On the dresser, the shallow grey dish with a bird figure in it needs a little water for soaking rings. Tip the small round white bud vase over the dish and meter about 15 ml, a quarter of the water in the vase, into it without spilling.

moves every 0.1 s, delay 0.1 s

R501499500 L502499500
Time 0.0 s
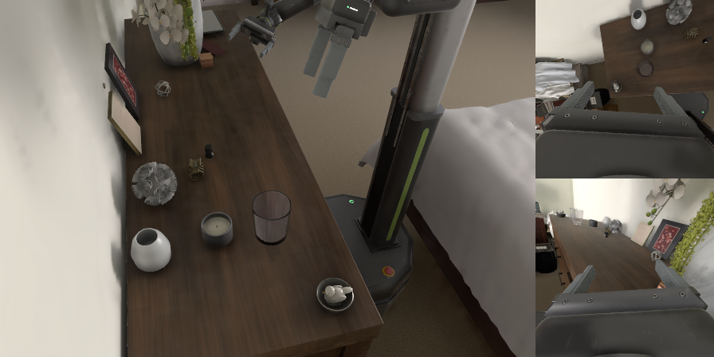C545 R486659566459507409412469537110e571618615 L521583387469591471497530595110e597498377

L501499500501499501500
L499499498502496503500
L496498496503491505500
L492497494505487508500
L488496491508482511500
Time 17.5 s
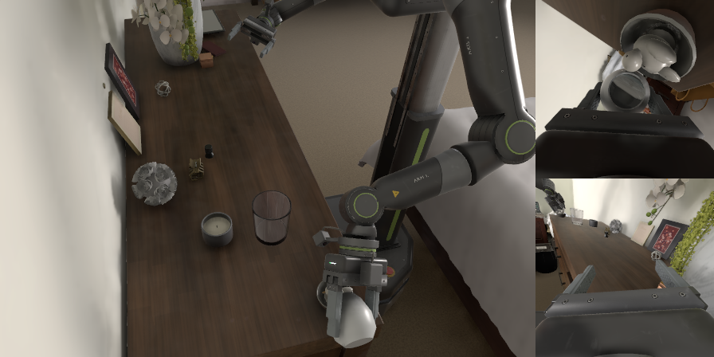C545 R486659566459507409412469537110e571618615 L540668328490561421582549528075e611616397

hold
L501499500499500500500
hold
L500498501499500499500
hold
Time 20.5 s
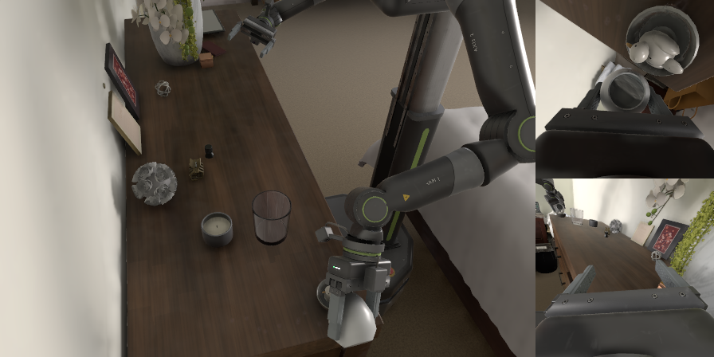C545 R486659566459507409412469537110e571618615 L540668329488573433580547537075e613609390

L501497501
hold
hold
hold
hold
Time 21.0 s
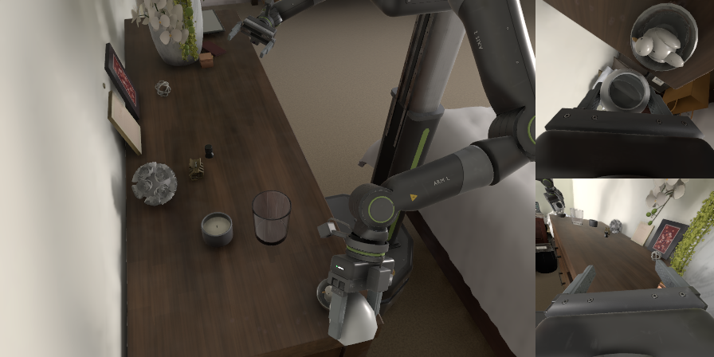C545 R486659566459507409412469537110e571618615 L540667329486577437580546539075e614606388

L501498500502499500500
L501497499504499501500
L499496497507497502500
L498495497510496503500
L493494499513495504500
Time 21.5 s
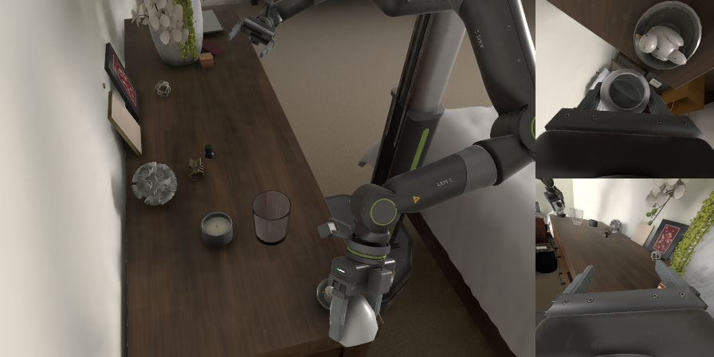C545 R486659566459507409412469537110e571618615 L539666328487581443577544546075e612603384

L488494502515494505500
L484494505515493506500
L481494507515493506500
L477495510515493507500
L474495512515493507500
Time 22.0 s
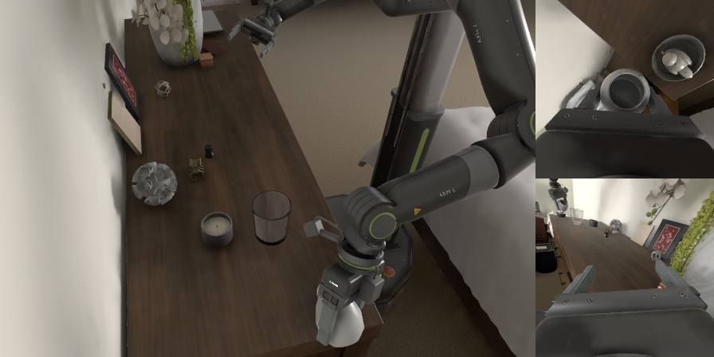C545 R486659566459507409412469537110e571618615 L532664329484592464567537564075e606599379

L472496514514492507500
L469496516514492508500
L466496518514492508500
L465497518513492508500
L462497519513492509500
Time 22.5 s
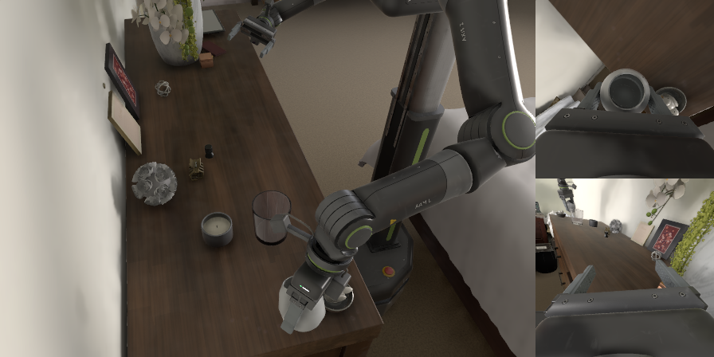C545 R486659566459507409412469537110e571617615 L514663337473596490550523583075e591601378

L460497521513492510500
L459498522511491509500
L458499523511491509500
L457499523510491509500
L457499523509491509500
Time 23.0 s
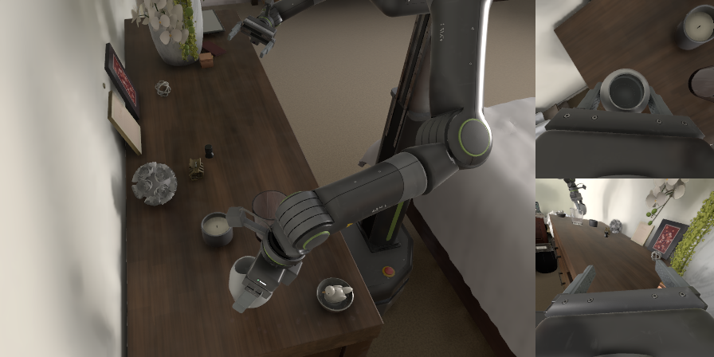C545 R486659566459507409412469537110e571617615 L491662349458590506533510594075e576606383

L457500522507491508500
L458501522506491507500
L459503522504491506500
L459504522503491505500
L460505521502491503500
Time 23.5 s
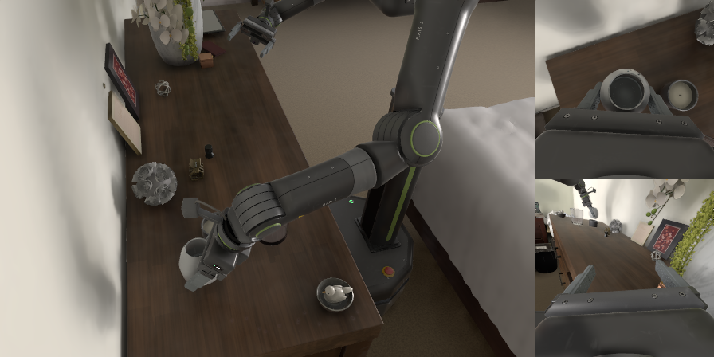C545 R486659566459507409412469537110e571617615 L467664361445583507515501599075e559611392

L460508520501490501500
L462512520500489501500
L466514519500490500500
L476514513500493500500
L488512507
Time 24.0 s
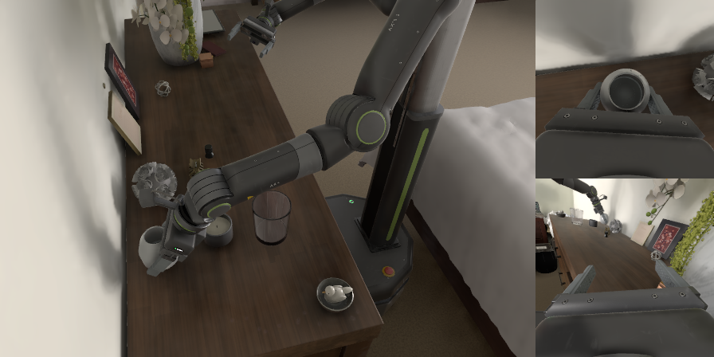C545 R486659566459507409412469537110e571617615 L445671371443582499497499600075e540609404

L497509503499499500500
L500504501500499500526
hold
L502500500500500500500
hold
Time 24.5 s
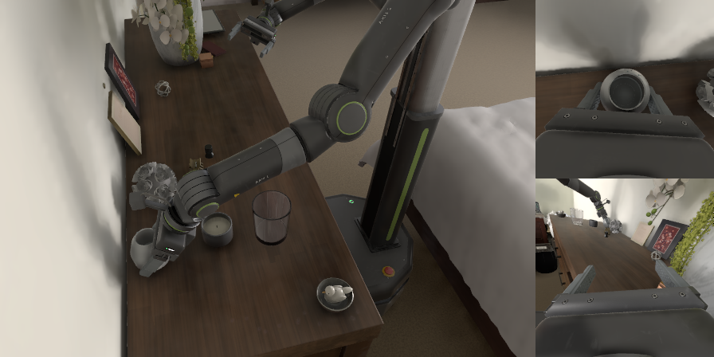C545 R486659566459507409412469537110e572617616 L443675373443582497495500600075e537608405

hold
hold
hold
hold
hold
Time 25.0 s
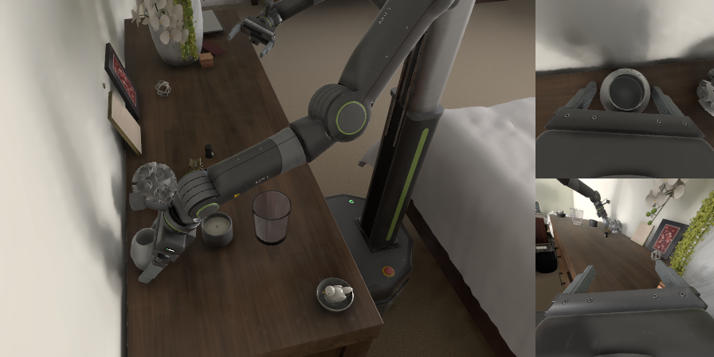C545 R486659566459507409412469537110e571617615 L443675372443582497495500600101e537608405

hold
hold
L502499500
hold
hold
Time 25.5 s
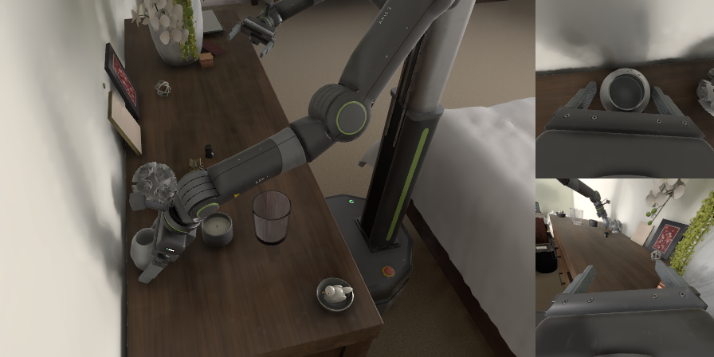C545 R486659566459507409412469537110e571617615 L443675372443582497495500600101e537608405

L505494501
L509488501
L515479501
L520470501
L523465501500500501500
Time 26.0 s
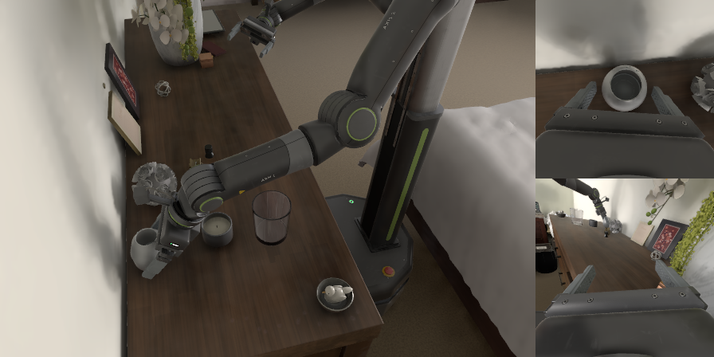C545 R486659566459507409412469537110e571617615 L448668373443582497495500600101e548613403

L522464501
L520464501
L517467501
L513476501
L508484501
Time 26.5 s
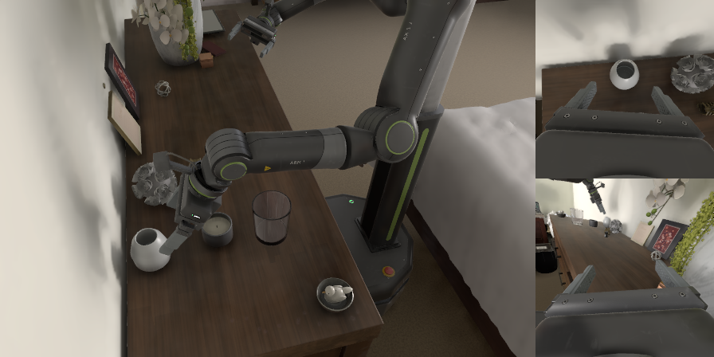C545 R486659566459507409412469537110e571617615 L457651373442582497495500600101e558614397

L504492500
L502497500
hold
hold
hold
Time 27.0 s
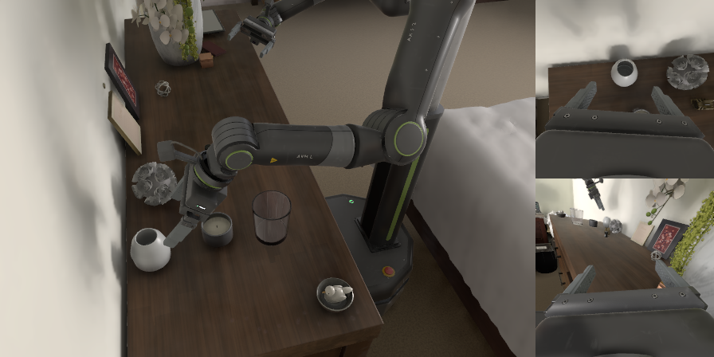C545 R486659566459507409412469537110e571617615 L460647373443582497495500600101e561614395

hold
L500499500
hold
hold
hold
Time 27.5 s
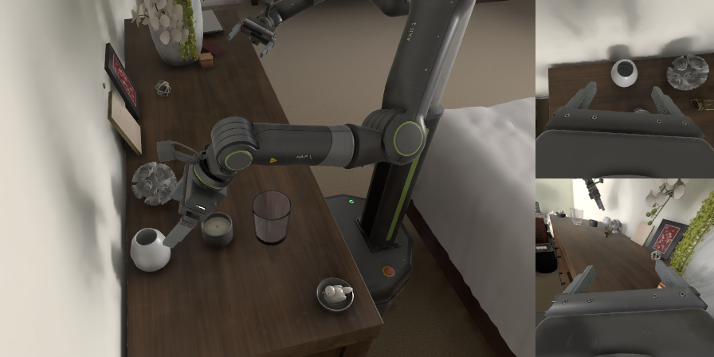C545 R486659566459507409412469537110e571617615 L459647373443582497495500600101e560614395

hold
hold
hold
hold
hold
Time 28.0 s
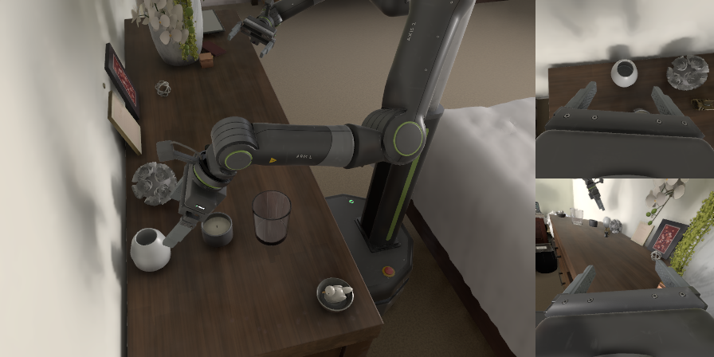C545 R486659566459507409412469537110e571617615 L459647373443582497495500600101e560614395

hold
hold
hold
hold
hold
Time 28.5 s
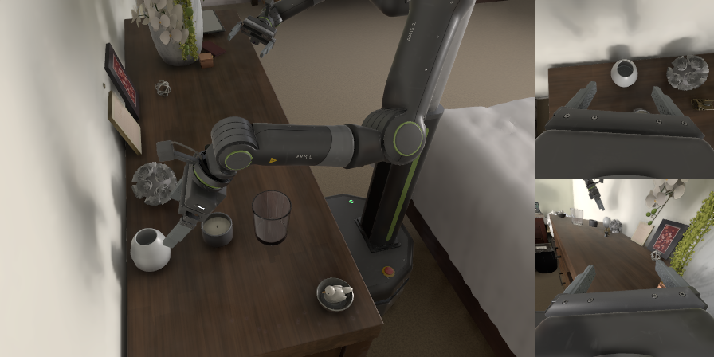C545 R486659566459507409412469537110e571617615 L459647373443582497495500600101e560614395

hold
hold
hold
hold
hold
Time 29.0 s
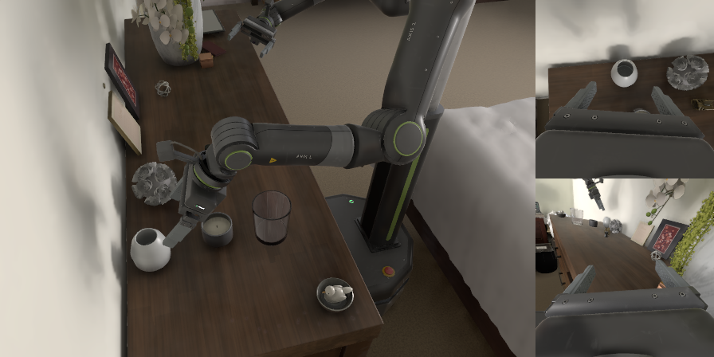C545 R486659566459507409412469537110e571617615 L459647373443582497495500600101e560614395

done
